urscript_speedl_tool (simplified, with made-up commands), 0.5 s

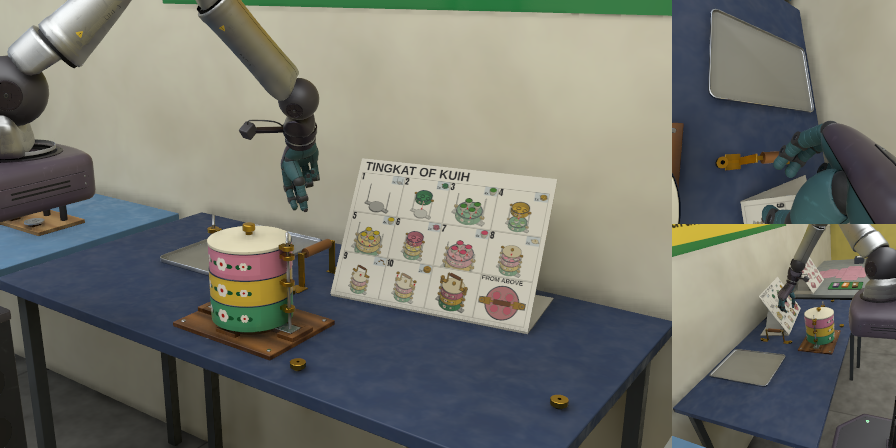R -76 454 1593, 19 97 -12, -26 17 95, 37, tips 15 21 124, 24 73 126, 6 73 125, -10 40 66, -22 39 60. Base. Camera 659, 0 30 95, 100 1 0

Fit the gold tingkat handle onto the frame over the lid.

speedl(in_tool([-0.078, 0.144, 0.102, -0.05, -0.30, -0.92]), a=5)
rq_move(157)
set_thumb([0.000, 0.000, 0.000])
set_index([0.000, 0.000, 0.000])
set_middle([0.000, 0.000, 0.000])
set_ring([0.000, 0.000, 0.000])
set_little([0.000, 0.000, 0.000])
set_base([0.000, 0.000, 0.000])
